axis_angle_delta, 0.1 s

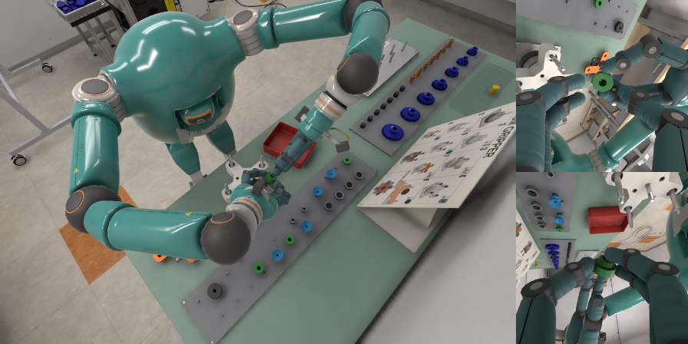R 523 -4 235, -43 63 -65, -86 -50 9, 15, tips 0 -16 145, 12 11 144, -12 21 147. L 515 33 259, -1 -72 -70, 41 -64 65, 37, tips 0 27 146, 12 -27 147, -12 -27 147. Base. Camera 745 -158 756, -43 25 -87, 57 82 -5

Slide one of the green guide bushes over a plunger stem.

right position: 0.0 0.0 0.0; gripper: 0.0; thumb: 0.0 0.8 -0.3; index: 0.0 0.1 0.0; middle: 0.0 -1.3 -0.4
left position: 0.0 -0.5 -0.4; rotation: -0.94 0.26 -0.23 1.1; gripper: 3.7; thumb: 0.0 0.0 0.0; index: 0.0 0.0 0.0; middle: 0.0 0.0 0.0
base: 0.0 0.0 0.0
